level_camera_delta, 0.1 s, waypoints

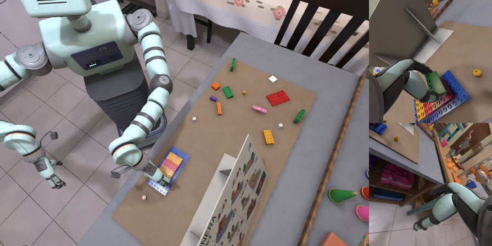R -533 729 147, 0 100 0, 37 0 -93, 76, tips 12 -5 104, 17 84 105, 3 84 105. L -146 736 127, 0 100 1, -88 0 48, 57, tips 7 -9 104, 18 -78 107, 4 -79 105. Base. Camera 819, -5 90 44, 100 6 0

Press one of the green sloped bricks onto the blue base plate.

R501499500500500500501t500500500i500500500m500500500 L482518476499501500486t507455484i499527498m500523496 B500499500
